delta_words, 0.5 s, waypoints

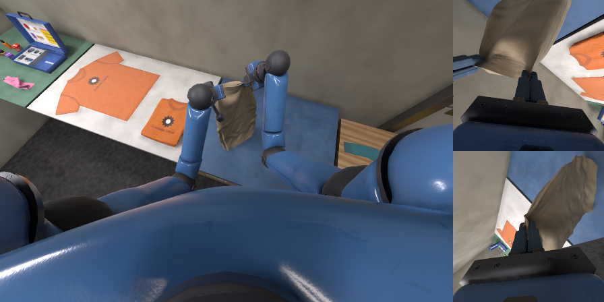R 86 508 545, -33 80 51, 34 60 -72, 7. L -43 508 481, 15 69 71, -95 30 -9, 6. Base. Head -6 67. Camera 1737, 0 92 39, 100 0 0

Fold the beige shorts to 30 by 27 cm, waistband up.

R right 13 up 26 away 17 tipaway 4 cw 12 tipleft 2 close 2 L left 4 up 26 away 50 tipaway 5 cw 12 tipleft 2 open 1 B500500500
